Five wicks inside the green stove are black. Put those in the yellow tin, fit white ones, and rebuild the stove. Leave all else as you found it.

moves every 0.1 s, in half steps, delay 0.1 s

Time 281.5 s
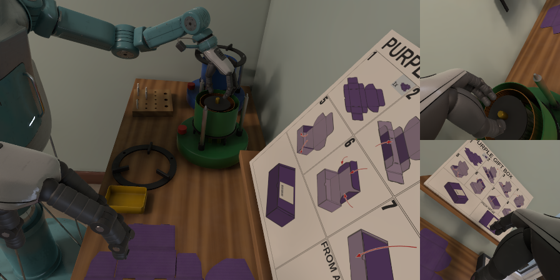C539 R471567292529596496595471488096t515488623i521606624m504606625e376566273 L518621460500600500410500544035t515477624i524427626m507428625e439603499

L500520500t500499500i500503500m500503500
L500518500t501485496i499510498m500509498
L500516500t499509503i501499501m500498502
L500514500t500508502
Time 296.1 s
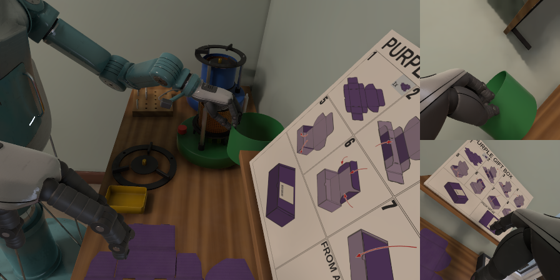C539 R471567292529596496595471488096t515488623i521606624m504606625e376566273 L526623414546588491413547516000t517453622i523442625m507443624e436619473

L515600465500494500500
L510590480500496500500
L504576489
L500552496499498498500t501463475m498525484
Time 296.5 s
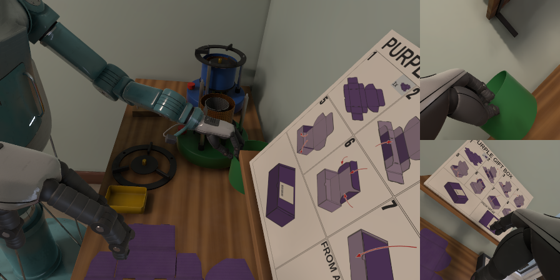C539 R471567292529596496595471488096t515488623i521606624m504606625e376566273 L529642407546589493412546512000t517453622i523442625m507444624e433623464

L497532499
L498514501
hold
hold
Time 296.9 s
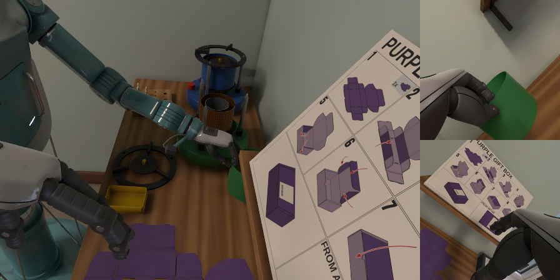C539 R471567292529596496595471488096t515488623i521606624m504606625e376566273 L528648407546588493412547511000t517454622i523442625m506444624e431625463

L500504500502500499500
L497510497505500497500t500464476m498525483
L495520494510500498500
L491528491510500498500
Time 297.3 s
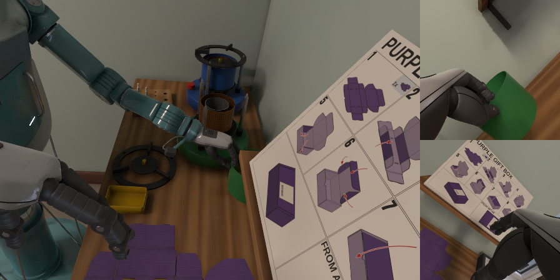C539 R471567292529596496595471488096t515488623i521606624m504606625e376566273 L528650407547588496413547513000t517454622i523442625m506444624e431625462

L495528494508500498500
L496526495
L499520498
L497514499502500499500
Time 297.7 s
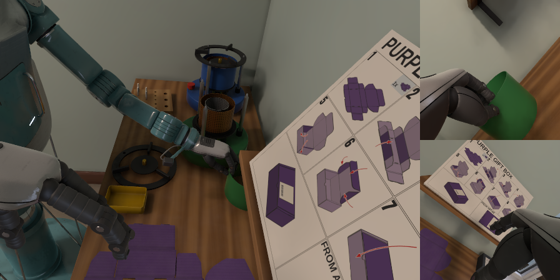C539 R471567292529596496595471488096t515488623i521606624m504606625e376566273 L527656405547588500413546515000t517454622i523442625m507444624e430626460

L500506500
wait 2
Lt497485493i499506498m499507497
Lt497521503i500501500m500501500
Lt498527502i500501500m500501500
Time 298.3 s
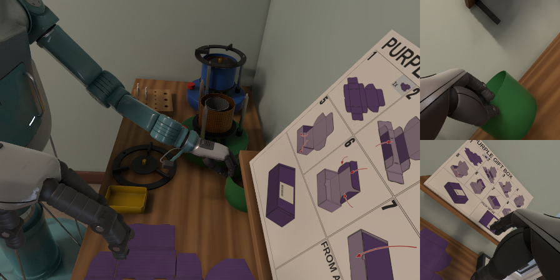C539 R471567292529596496595471488096t515488623i521606624m504606625e376566273 L527657405547588501413547515000t517454622i523442625m507443624e430626459

Lt499526501
L498502501t499521500
Lt499503501
Lt499495501
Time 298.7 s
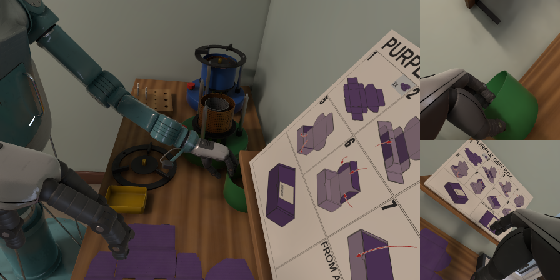C539 R471567292529596496595471488096t515488623i521606624m504606625e376566273 L527657405547588501413547515023t515481624i523443625m507444625e429626459

Lt500491501
hold
Lt500496500
hold
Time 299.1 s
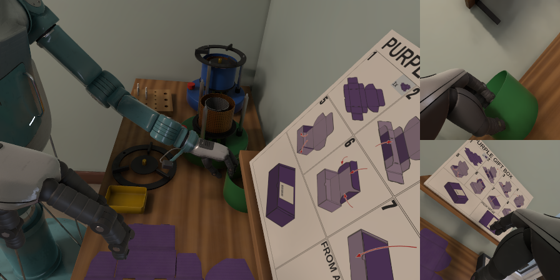C539 R471567292529596496595471488096t515488623i521606624m504606625e376566273 L527657406547588501413547515018t514477625i523443625m507444624e429626459

hold
L500484500t500499499
L500466500
L500436504499502503500t501500499
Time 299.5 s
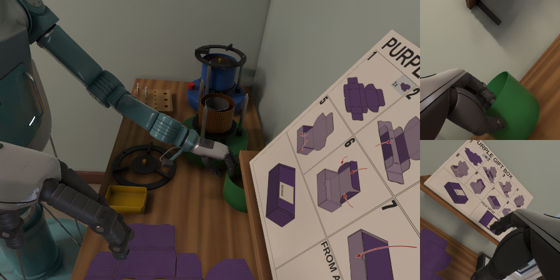C539 R471567292529596496595471488096t515488623i521606624m504606625e376566273 L527655406547588501413547515015t514474625i523443625m507444624e429626460

L500414513499504507500e525476526
L499402527501508511500e532468540
L497404541501510517500
L495408555500512520500
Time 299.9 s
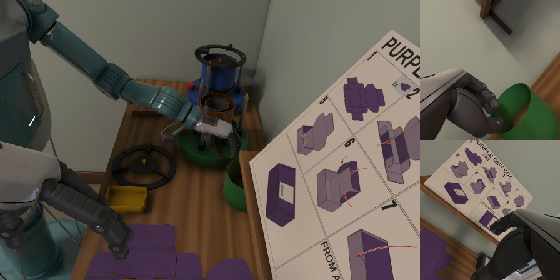C539 R471567292529596497595471488096t515488623i521606624m504606625e376566273 L527640408544590499412543518015t515474624i523443625m507444624e434622465

L494410562501512522500
L492418570502514523500
L491424575502514523500
L491438586502514523500
